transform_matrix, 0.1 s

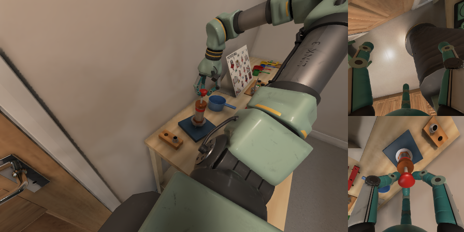R 226 -593 240, 9 -2 -100, 100 3 8, 30, tips 0 -22 146, 21 12 146, -20 12 146. L 282 136 222, 0 0 -100, 0 -100 0, 142, tips 0 82 147, 71 -41 147, -71 -41 147. Base. Head -59 41. Camera 67 -74 550, 39 -64 -66, -85 -52 0
right matrix: -0.026 0.996 0.086 0.226 0.999 0.028 -0.021 -0.593 -0.023 0.085 -0.996 0.240; gripper: 0.030; thumb: 0.000 -0.022 0.146; index: 0.021 0.012 0.146; middle: -0.020 0.012 0.146
left matrix: 1.000 0.000 -0.002 0.282 0.000 -1.000 0.002 0.136 -0.002 -0.002 -1.000 0.222; gripper: 0.142; thumb: 0.000 0.082 0.147; index: 0.071 -0.041 0.147; middle: -0.071 -0.041 0.147
base: 0.000 0.000 0.000
head: -1.022 0.715

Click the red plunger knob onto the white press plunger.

right matrix: -0.027 0.997 0.073 0.226 0.999 0.028 -0.017 -0.593 -0.019 0.072 -0.997 0.237; gripper: 0.015; thumb: 0.000 0.003 0.132; index: -0.009 -0.007 0.126; middle: 0.010 -0.005 0.126
left matrix: 1.000 0.000 -0.001 0.282 0.000 -1.000 0.002 0.136 -0.001 -0.002 -1.000 0.222
